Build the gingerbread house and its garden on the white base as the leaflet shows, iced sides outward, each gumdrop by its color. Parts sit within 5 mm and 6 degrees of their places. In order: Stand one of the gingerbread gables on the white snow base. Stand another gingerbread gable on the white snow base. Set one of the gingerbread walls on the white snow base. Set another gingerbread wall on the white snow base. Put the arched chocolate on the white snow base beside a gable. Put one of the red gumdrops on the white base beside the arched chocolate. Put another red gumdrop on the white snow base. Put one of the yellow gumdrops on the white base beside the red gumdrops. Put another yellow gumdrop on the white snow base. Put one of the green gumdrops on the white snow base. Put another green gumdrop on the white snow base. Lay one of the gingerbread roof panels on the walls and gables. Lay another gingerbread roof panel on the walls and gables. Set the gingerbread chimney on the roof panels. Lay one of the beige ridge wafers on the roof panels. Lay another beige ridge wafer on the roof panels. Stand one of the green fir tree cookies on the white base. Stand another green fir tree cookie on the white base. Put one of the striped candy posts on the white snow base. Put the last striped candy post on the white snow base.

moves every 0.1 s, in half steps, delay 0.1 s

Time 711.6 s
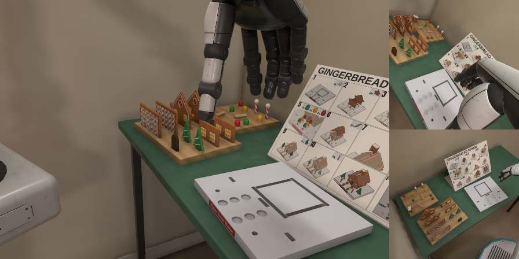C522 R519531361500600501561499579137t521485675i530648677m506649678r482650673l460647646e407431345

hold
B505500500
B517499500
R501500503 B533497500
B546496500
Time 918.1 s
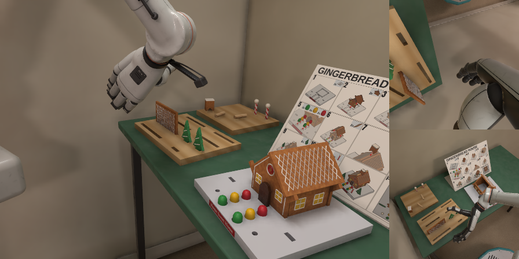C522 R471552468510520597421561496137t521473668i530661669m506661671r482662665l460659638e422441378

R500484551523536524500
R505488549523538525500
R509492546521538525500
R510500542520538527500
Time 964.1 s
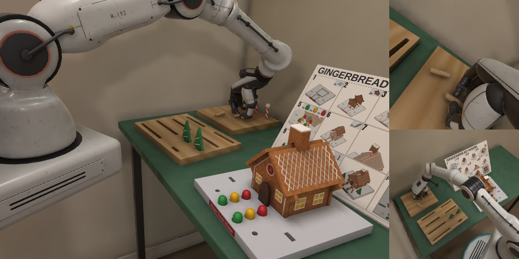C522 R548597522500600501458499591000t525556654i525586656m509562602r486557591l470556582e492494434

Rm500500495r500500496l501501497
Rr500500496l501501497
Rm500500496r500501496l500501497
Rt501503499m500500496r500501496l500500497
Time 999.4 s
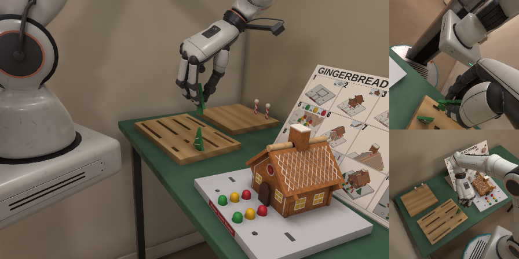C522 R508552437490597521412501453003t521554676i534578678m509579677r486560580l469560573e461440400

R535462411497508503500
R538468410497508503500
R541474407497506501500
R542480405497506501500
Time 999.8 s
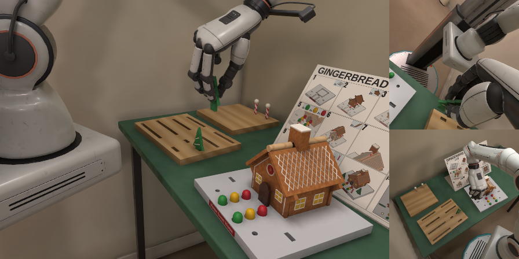C522 R517544418490597522409500458003t521554676i534578678m509579677r486560580l469560573e461439393

R542486405497506503500
R545492403497504503500
R546502406497502501500
R544510405497502501500
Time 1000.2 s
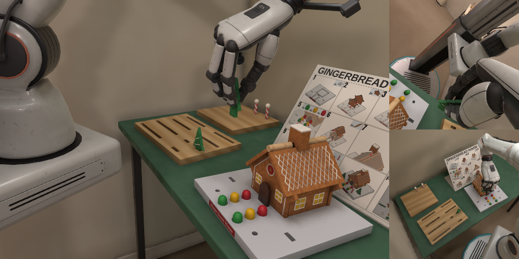C522 R527542397489597523408499461003t521554676i534578678m509579677r486560580l469560573e467441387

R543518407
R544524410
R543534414
R542544417
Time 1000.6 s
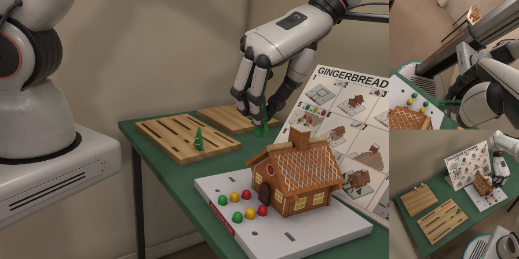C522 R536548378488597523408498462003t521554676i534578678m509579677r486560580l469560573e477447381

R539556423
R537566430
R532574442
R526576454
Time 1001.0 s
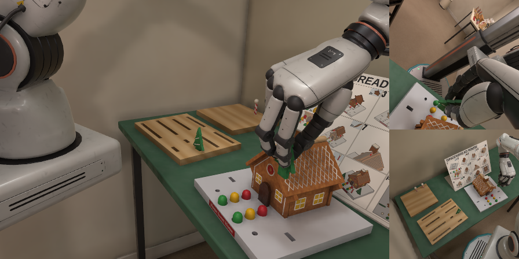C522 R545561363488597522408497462003t521554676i534578678m509579677r486560580l469560573e488457375

R518574470
R508568484
R503558493
R499548497
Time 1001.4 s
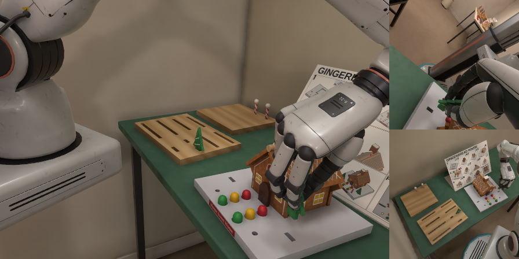C522 R548576358488597522408497462003t521554676i534578678m509579677r486560580l469560573e494464372

R498536499
R498524499
R500512500
hold
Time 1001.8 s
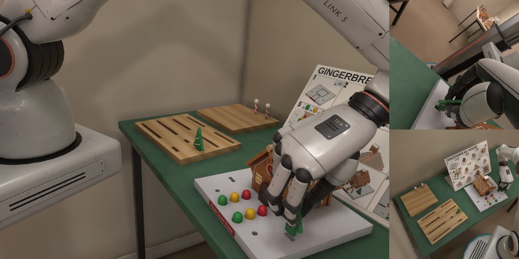C522 R548583358489597522408498462003t521554676i534578678m509579677r486560580l469560573e496467372

hold
hold
hold
R497498501
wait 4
R498502499
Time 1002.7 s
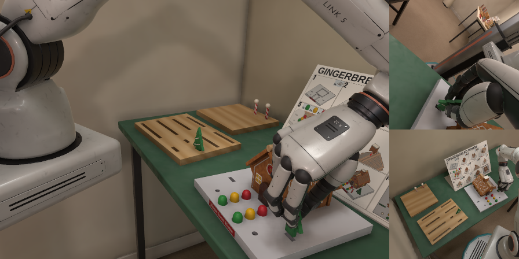C522 R548583358489597522408498462003t521554676i534578678m509579677r486560580l469560573e496466372

R499506497
R500508500
R500508500
R497508501
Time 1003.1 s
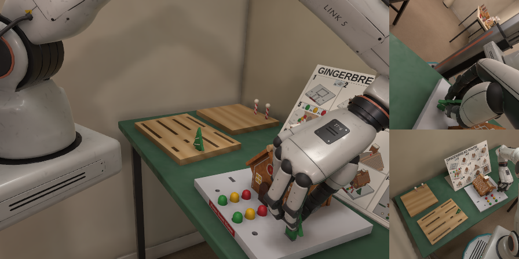C522 R548584358489597521408498462003t521554676i534578678m509579677r486560580l469560573e497467372

R496510500
R497496501
hold
hold
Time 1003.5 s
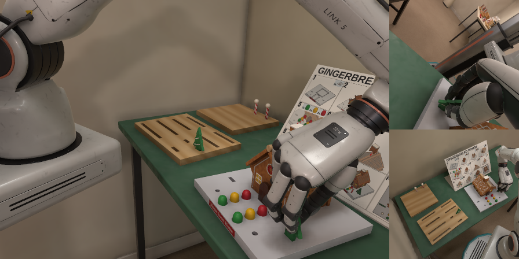C522 R548584358489597521408498462003t521554676i534578678m509579677r486560580l469560573e496467372

hold
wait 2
R498496499
R498494499
R498494499
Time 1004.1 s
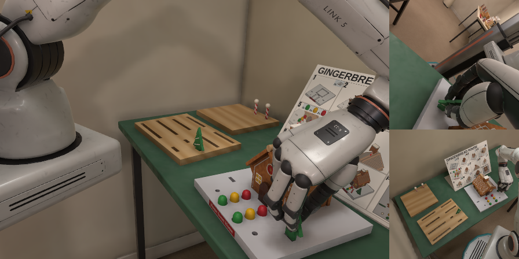C522 R548584358489597522408498462003t521554676i534578678m509579677r486560580l469560573e496467372

R496496499
R496500500
R497504501
R497508501
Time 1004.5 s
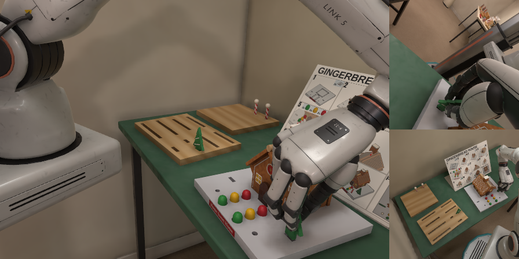C522 R548584358489597522408498462003t521554676i534578678m509579677r486560580l469560573e496467372

R498510499
R498510499
R500508500
R497508501
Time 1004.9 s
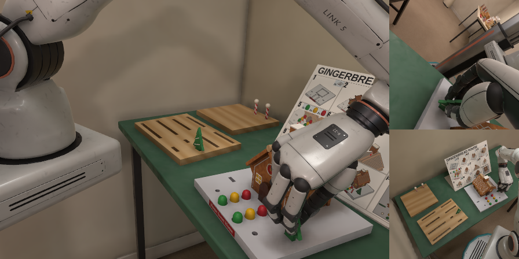C522 R548586358489597521408498462003t521554676i534578678m509579677r486560580l469560573e497468372

R497508501
R498506499
hold
hold
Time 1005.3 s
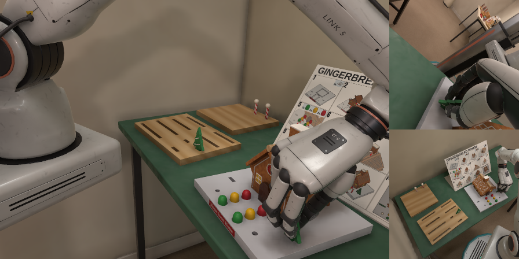C522 R548588358489597521408498462003t521554676i534578678m509579677r486560580l469560573e498469372

R498498499
hold
hold
hold
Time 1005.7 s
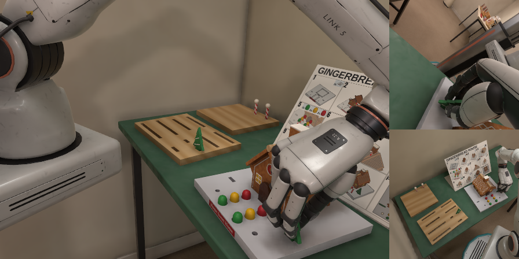C522 R548588358489597522408498462003t521554676i534578678m509579677r486560580l469560573e498469372

Rt501511497m500495498r500501499
Rt501504499i499497499m500498499
Rt500499500i500501500m500501500r500499500
Rr500499500
Rt500499500i500502500m500502500
Rt500498500i500503500m500502500
